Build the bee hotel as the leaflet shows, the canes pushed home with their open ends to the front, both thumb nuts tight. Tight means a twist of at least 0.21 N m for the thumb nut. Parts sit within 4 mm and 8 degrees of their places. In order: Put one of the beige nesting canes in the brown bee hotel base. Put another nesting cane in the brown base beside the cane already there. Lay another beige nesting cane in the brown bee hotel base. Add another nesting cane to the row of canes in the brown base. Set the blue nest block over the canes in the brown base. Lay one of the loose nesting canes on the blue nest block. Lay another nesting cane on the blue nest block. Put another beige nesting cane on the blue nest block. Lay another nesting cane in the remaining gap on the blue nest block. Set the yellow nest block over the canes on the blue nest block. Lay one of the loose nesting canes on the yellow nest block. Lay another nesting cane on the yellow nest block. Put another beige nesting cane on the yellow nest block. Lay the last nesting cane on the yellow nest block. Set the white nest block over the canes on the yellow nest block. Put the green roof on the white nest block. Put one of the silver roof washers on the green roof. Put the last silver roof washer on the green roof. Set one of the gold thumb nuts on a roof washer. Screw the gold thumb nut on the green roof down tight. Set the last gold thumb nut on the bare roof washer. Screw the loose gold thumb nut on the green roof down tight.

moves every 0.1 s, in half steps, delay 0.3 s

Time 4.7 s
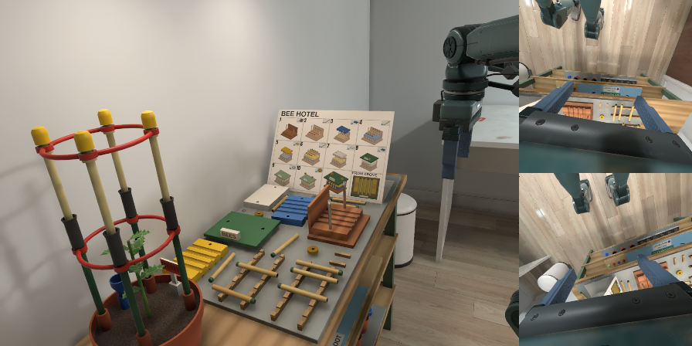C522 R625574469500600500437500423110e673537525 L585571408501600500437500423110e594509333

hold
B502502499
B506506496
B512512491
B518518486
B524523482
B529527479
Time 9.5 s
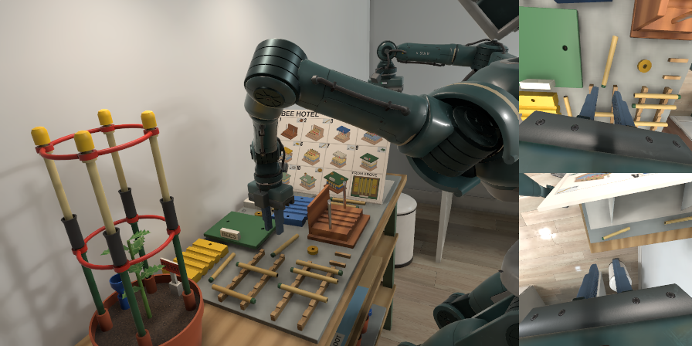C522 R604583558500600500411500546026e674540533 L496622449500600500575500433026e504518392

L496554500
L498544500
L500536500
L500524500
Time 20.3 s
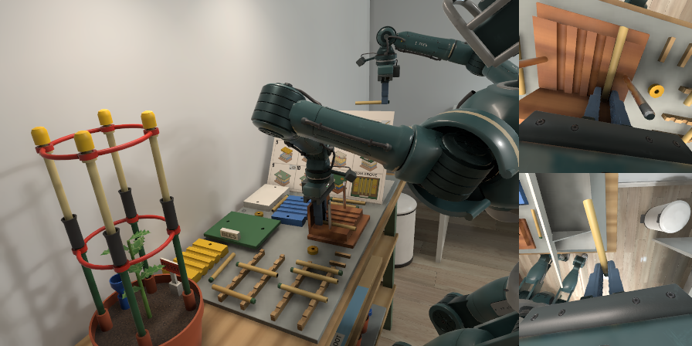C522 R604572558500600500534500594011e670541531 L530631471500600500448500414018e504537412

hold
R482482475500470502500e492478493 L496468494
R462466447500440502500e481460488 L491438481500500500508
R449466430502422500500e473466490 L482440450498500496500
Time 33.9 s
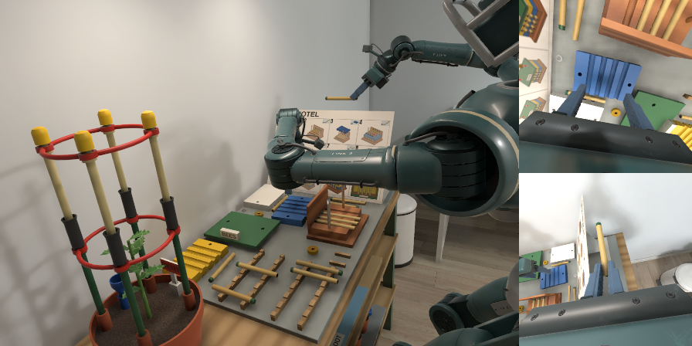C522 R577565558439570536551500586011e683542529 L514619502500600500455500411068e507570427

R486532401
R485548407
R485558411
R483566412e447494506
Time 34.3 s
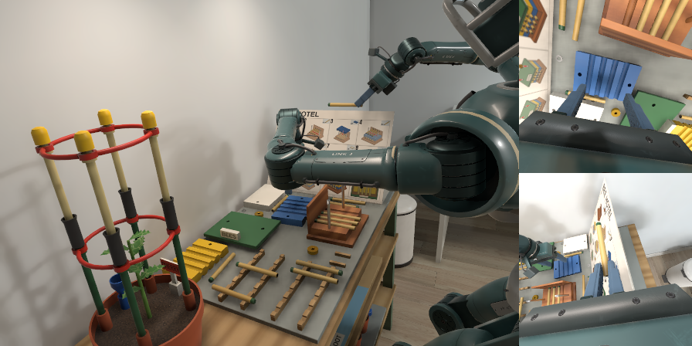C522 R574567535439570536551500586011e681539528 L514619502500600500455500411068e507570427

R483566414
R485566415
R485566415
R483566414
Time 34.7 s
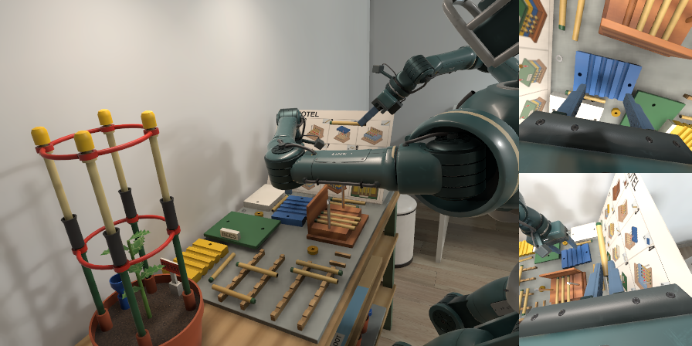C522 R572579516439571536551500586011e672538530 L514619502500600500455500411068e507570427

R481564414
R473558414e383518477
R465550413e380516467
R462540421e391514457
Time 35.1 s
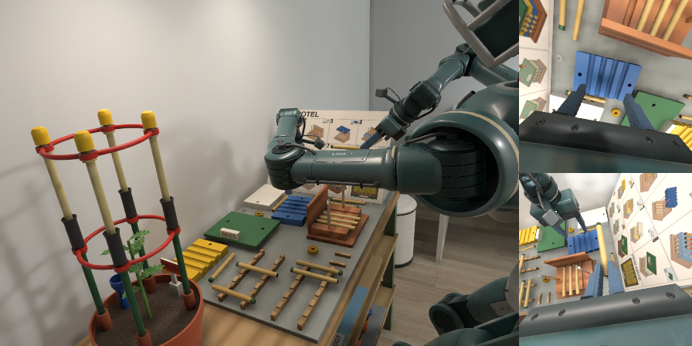C522 R568593497439571536551500586011e654540530 L514619502500600500455500411068e507570427

R465530433e413518461
R479516462
R493504487
hold
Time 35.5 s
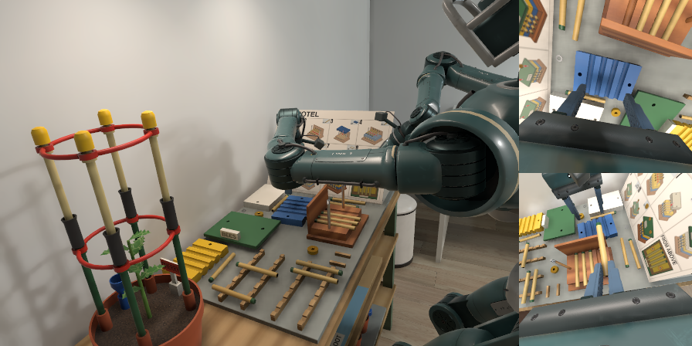C522 R562603480439571536551500586011e630543523 L514619502500600500455500411068e507570427

hold
hold
hold
R500530500 L500532500
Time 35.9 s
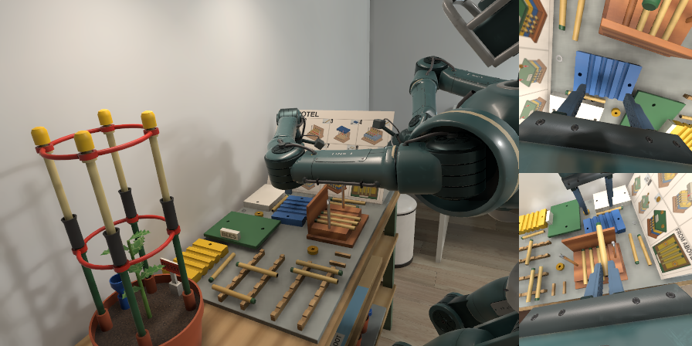C522 R559605475439571535551501586011e624545520 L514619502500600500455500411068e507570427

R498562500502498498500 L500560500
R498584500 L500570500
R500584500e480548494 L502556502
R500572500 L502544500
R498554500 L500532500
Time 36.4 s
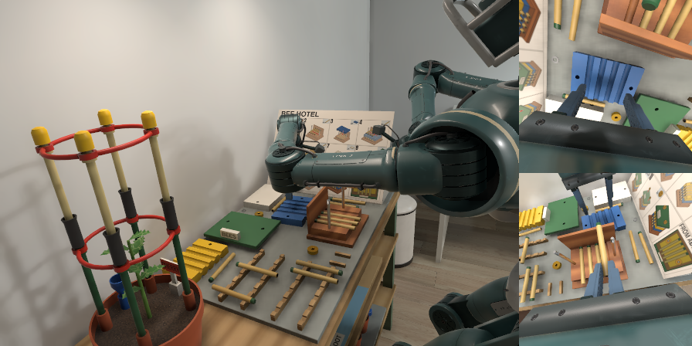C522 R559612475439571536550500586011e622549520 L514625502500600500455500411068e507573427

R498536502 L500520500
R498520502 L500512500500498498500
R496510504 L500506500
R494504504 L500502500500500500500
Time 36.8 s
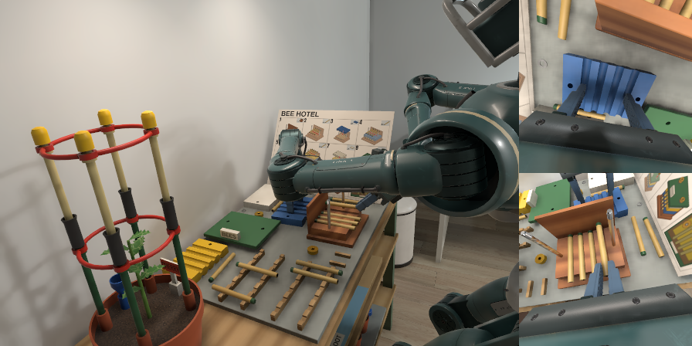C522 R559627475439571535550500587011e619559519 L514635502500600500455500411068e508577427

hold
R498500500
hold
L500500500500500500460
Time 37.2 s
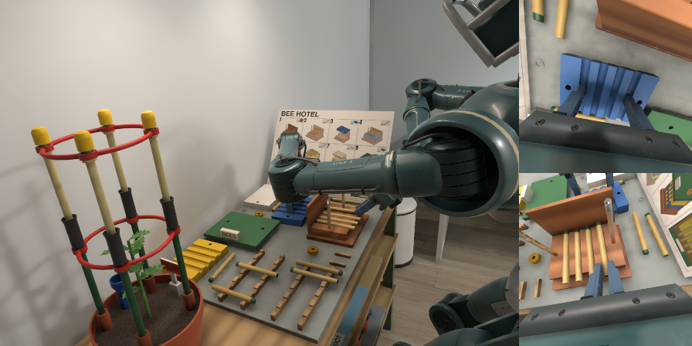C522 R558630475439571535550500587011e619561519 L515637502500600500455500411068e508578427

L500500500500500500460
L500500500500500500460
L500500500500500500490
R500500500502500500510 L500500500500500500490
R500500500502500500507 L500500500500500500490
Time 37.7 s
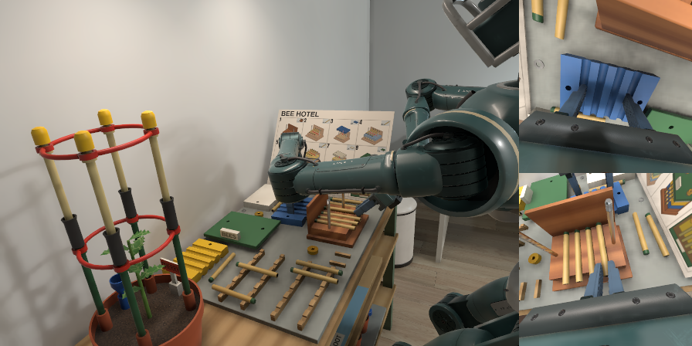C522 R558630475439571535550500587011e619561519 L515637502500600500455500411065e508578427

R500500500500500500500
hold
hold
hold
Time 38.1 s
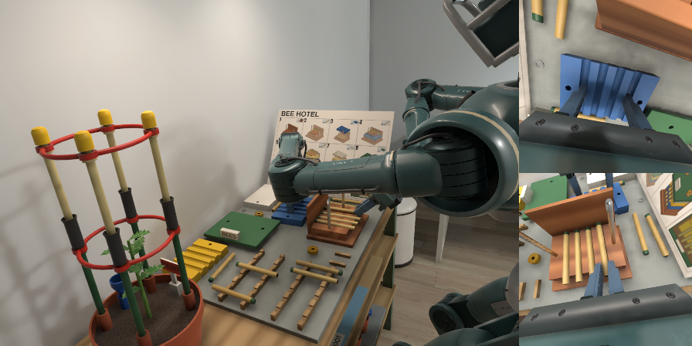C522 R558630475439571536550499587011e618561519 L515637502500600500455500411064e508578427

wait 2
R518476501498502498500 L500462500
R540452505494504494500e531458520 L500424500
R564448523487508487500e560452531 L500396500
R577460540481512481500e589454545 L504392494
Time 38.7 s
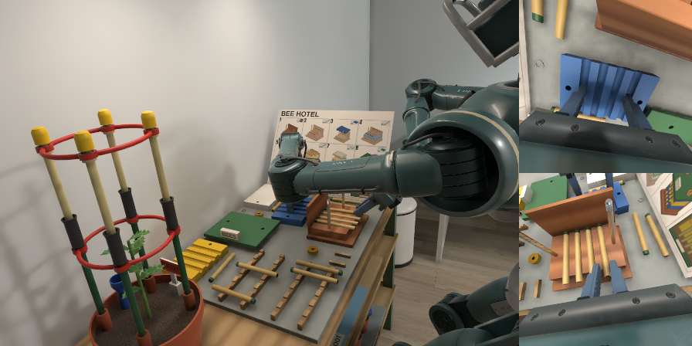C522 R559628475440571536551500586018e620560519 L515634502500600499455500411064e508577427

R584466551480514478500e607460544 L517396481
R586464551480514476500e615462537 L535410461500502500500
R586466551480514476500e622466528 L555442438500504500500
R584466551480514476500e623472518 L568468425500504500500
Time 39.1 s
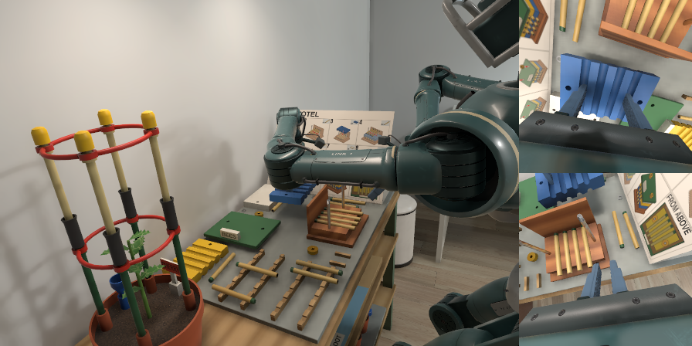C522 R572619481449580532556502583018e630552525 L515615501500600500455500411064e507570427

R586464551480514476500e626478508 L575486418498506500500e479480454
R586462549478514476500e623486497 L577494418498506498500e481478458
R586464549478514476500e619496491 L570496423498504498500e487488467
R586464551480514476500e612502485 L559498436498504498500e492498477
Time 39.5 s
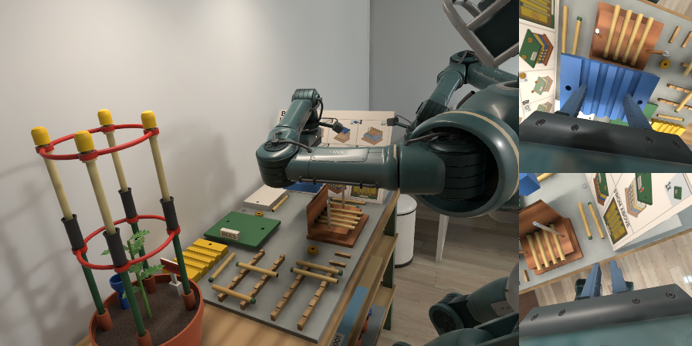C522 R590612492467591524564504577018e656545532 L527604488500600501453500412064e503565420

R586464551480512476500e596506477 L535498463
R584462551480512476500e584510476
R575466544482512479500e566510479
R563472537485510481500e546506481
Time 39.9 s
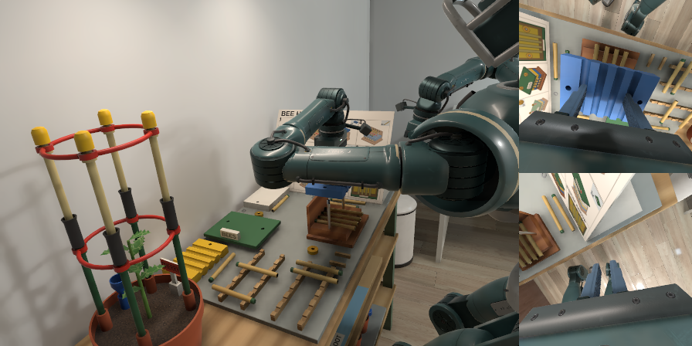C522 R608604503484598512572503569018e681544530 L541602474500600500449500414064e500562413

R538484523491506487500
hold
hold
hold
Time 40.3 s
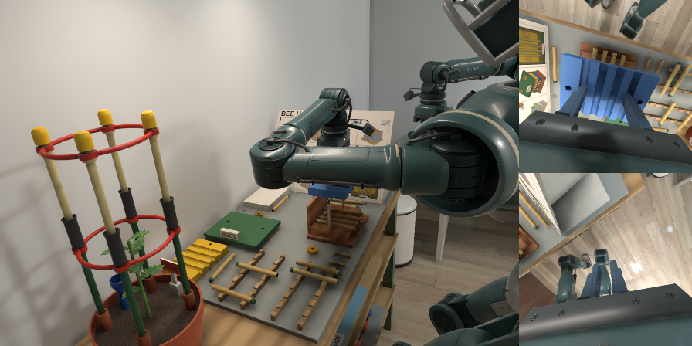C522 R622598511498600500577501563018e696546525 L541603473500600499449500414064e500562413

hold
hold
L502500500
hold
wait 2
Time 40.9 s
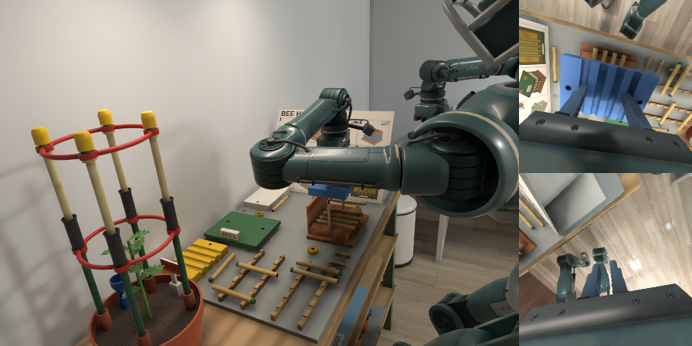C522 R623597512500600499578501563018e697546525 L542602473500600500449500414064e500562413

L500504500
L500508500502498502500
L500508500
L500502500500500500500
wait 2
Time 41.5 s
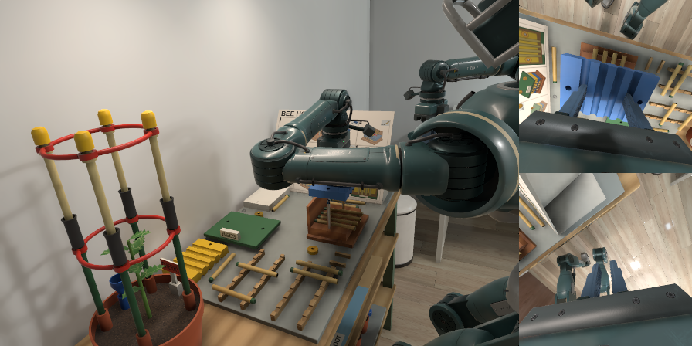C522 R623598512500600499578501563018e697546525 L542604473500600500450500413064e500563413

L502504500
L502510500
L502516500
L500516500
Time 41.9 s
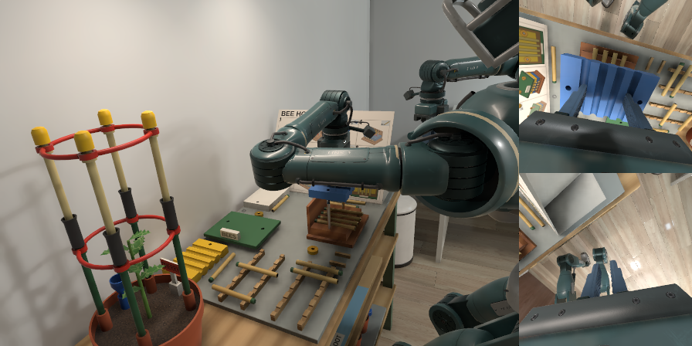C522 R623598512500600499578501563018e697546525 L542604473500600500450500413064e500563413

L500514498
L500516498
hold
L500516498
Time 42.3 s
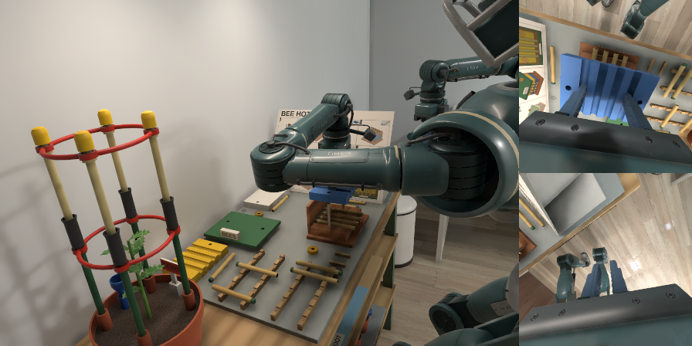C522 R623597512500600499578501563018e697546525 L542606474499600500450500413064e500564413

R500500500 L500516498
hold
L500514498
L500502498
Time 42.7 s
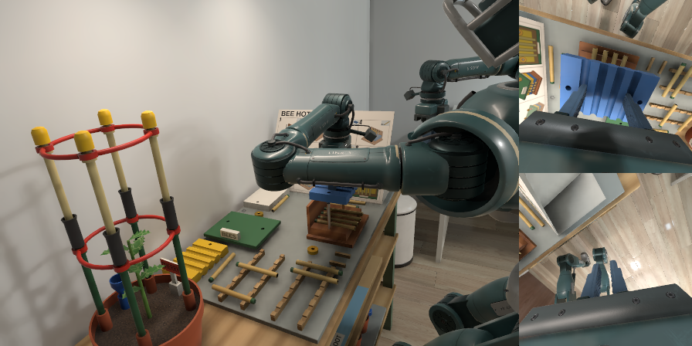C522 R623598512500600499578501563018e697546525 L542606474498600499450498413064e500563414

L500490498
L500478498
L500470500
L500478502
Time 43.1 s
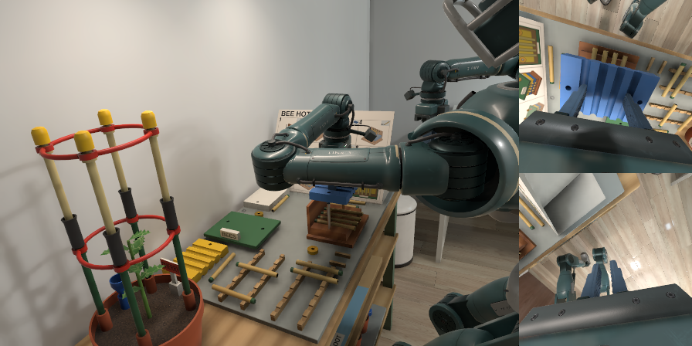C522 R623598512500600499578501563018e697546525 L542606474498600499450498413064e500564414

L500492500
hold
hold
hold
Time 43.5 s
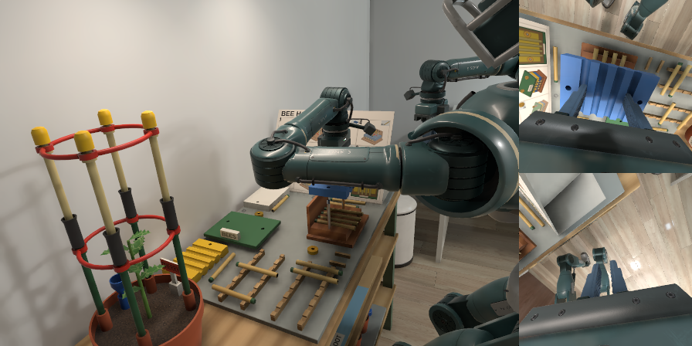C522 R623597512500600499578501563018e697546525 L542602473500600500450500414064e500562413

L498508498
L496514498
L496512498
hold
hold
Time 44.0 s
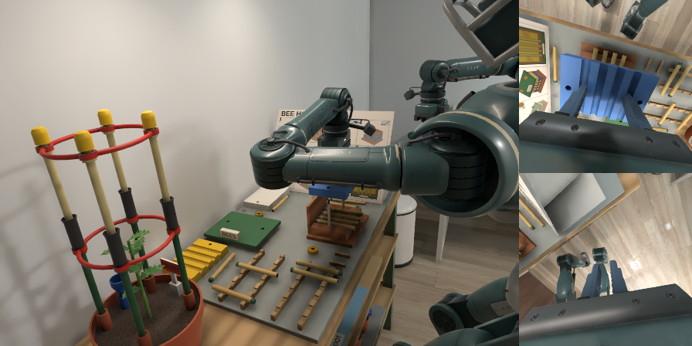C522 R623597512500600499578501563018e697546525 L542603473500600500450500413064e500562413

hold
L502504500502500498500
L502510500
L500514500
L500516500
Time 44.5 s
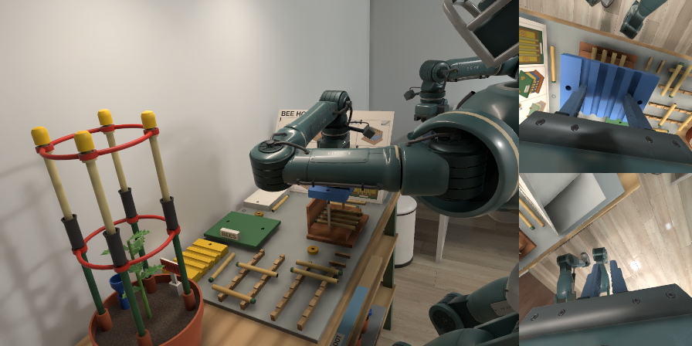C522 R623598512500600499578501563018e697546525 L541604473500600500450500413064e500563412

L500514500
L500516500
L500516500
hold
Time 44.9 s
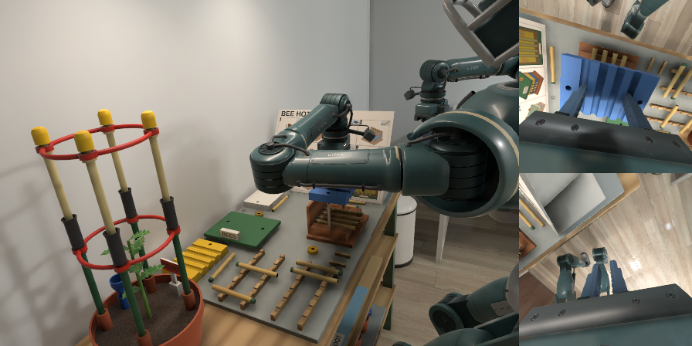C522 R623597512500600499578501563018e697546525 L541606473500600500450500413064e500564412

hold
L500504500
L500492500
L500480500
L500470498
L500480500
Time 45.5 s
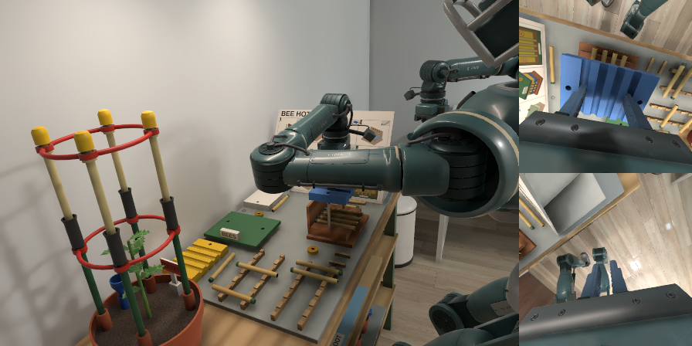C522 R623598512500600499578501563018e697546525 L541606473500600500450500413064e500564412

L500492500
hold
hold
L500502502
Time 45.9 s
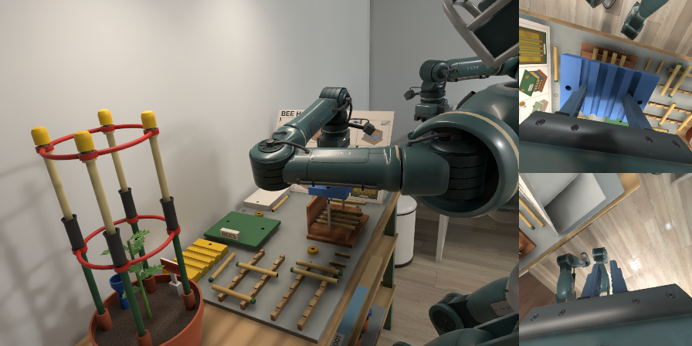C522 R623597512500600499578501563018e697546525 L542602473501600501450501413064e500562412

L500508504
L502510504498502502500
L502510504
hold
hold
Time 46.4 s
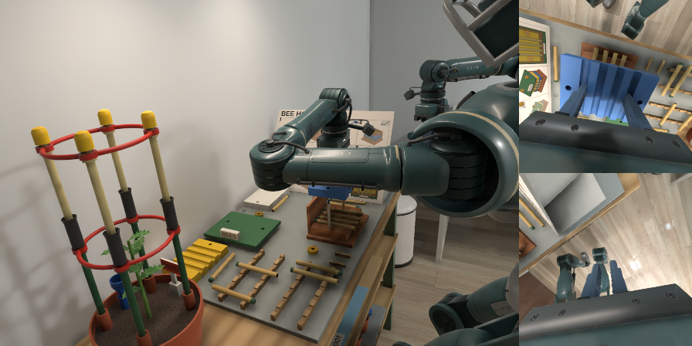C522 R623597512500600499578501563018e697546525 L541603473501600501450501414064e500563412

hold
L500504498500498500500
L502512498
L502516500
L502514500
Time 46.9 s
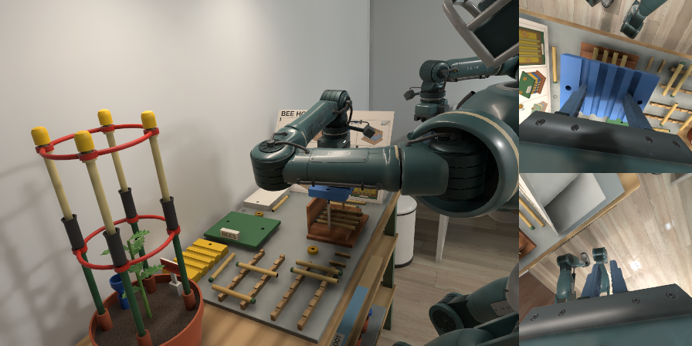C522 R623597512500600499578501563018e697546525 L542604474500600500449500414064e500563413

L500512500
L500512500
hold
hold
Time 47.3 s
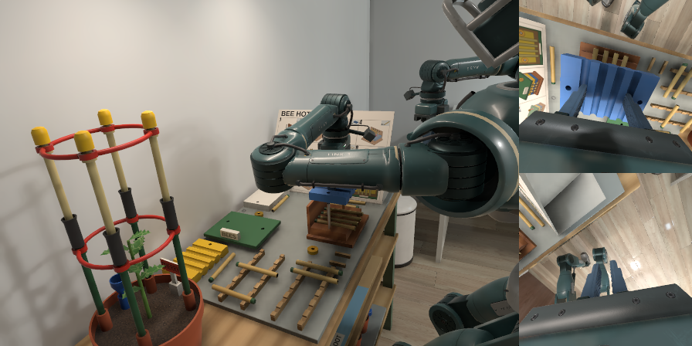C522 R623598512500600499578501563018e697546525 L542606474500600500450500414064e500564413

hold
L500524500
L502548498
L502570498
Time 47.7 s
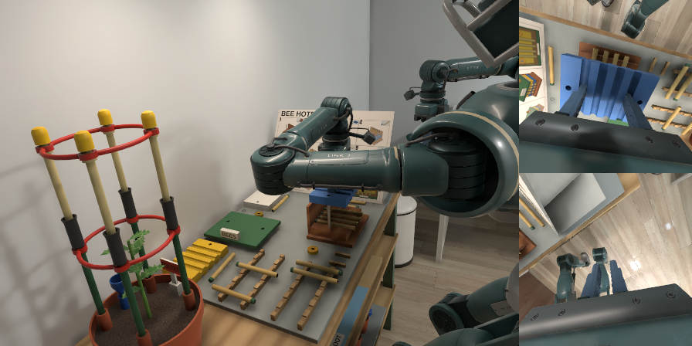C522 R623598512500600499578501563018e697546525 L542608474500600500450500414064e500565413

L502594498498500496500
L496504504500500500500
L496504504500500500500
hold
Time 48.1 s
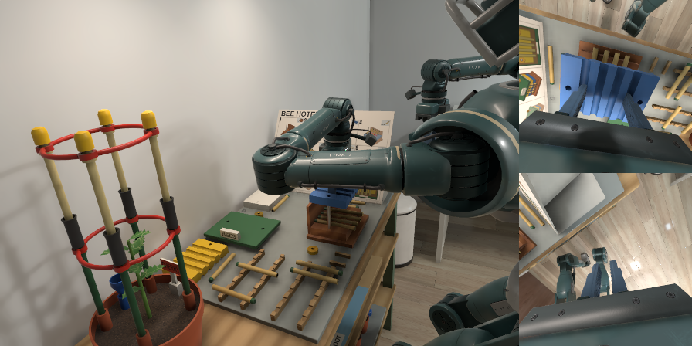C522 R624597511499600500578501563018e697546525 L542609474498600501450500413064e500566413

L500504500
hold
hold
L500500498498500496500
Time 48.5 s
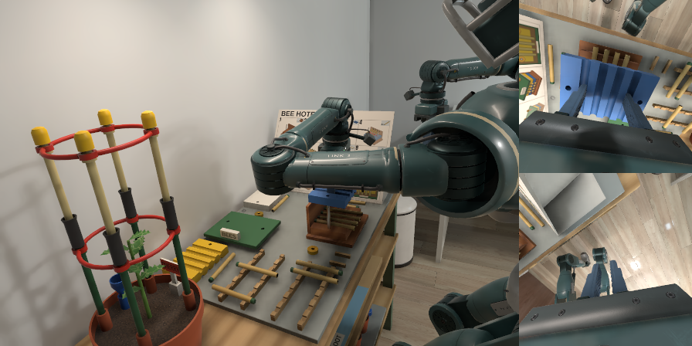C522 R623598511500600499578501563018e697546525 L541609474498600501450500414064e500565413

L500498498496500494500
L500498498
L500500498
L500504500
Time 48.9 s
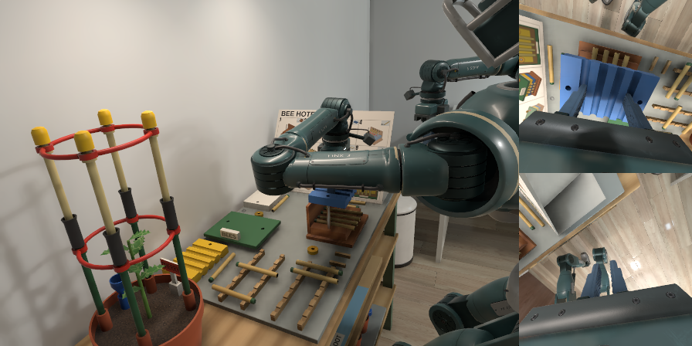C522 R623598512500600499578501563018e697546525 L541609474499600500450500413064e500566413

L500506500
L500504500
L500504500
hold
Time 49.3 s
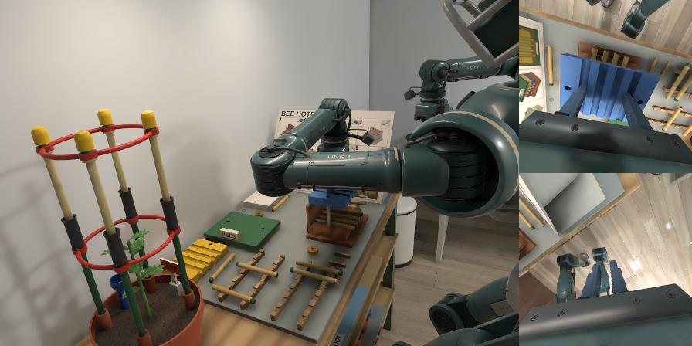C522 R623597512500600499578501563018e697546525 L541609474501600499450500413064e500566413

hold
hold
L502522500
L502546500
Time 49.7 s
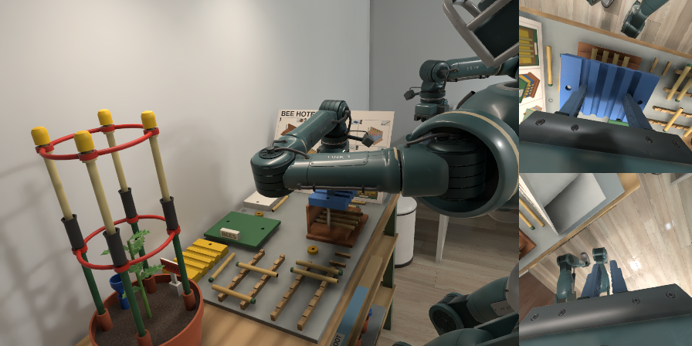C522 R623597512500600499578501563018e697546525 L541610474501600499450500413064e500566413

L502560500
L500558500
L502550500500500498500
L502542498
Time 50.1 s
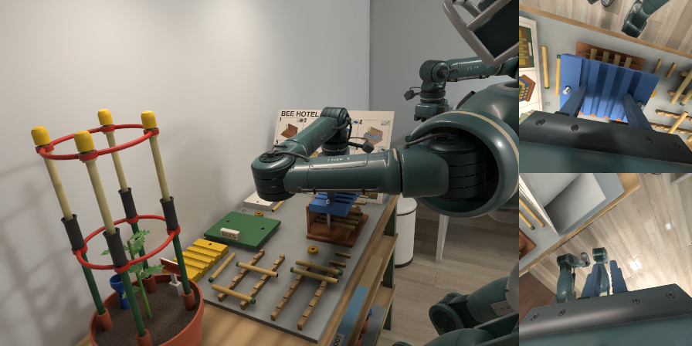C522 R623598512500600499578501563018e697546525 L541616474500600499450499413064e500569413

L500528498
L502518500498500500510
L502508500498500500504
hold
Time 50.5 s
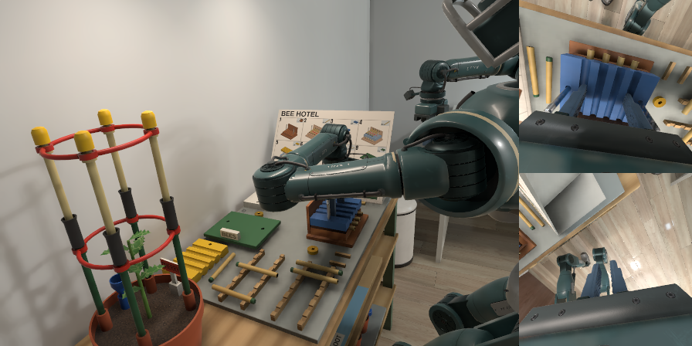C522 R623598512500600499578501563018e697546525 L541627474501600499450500413064e500574412

hold
hold
L500502498500500500500
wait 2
L498470498
L498436498
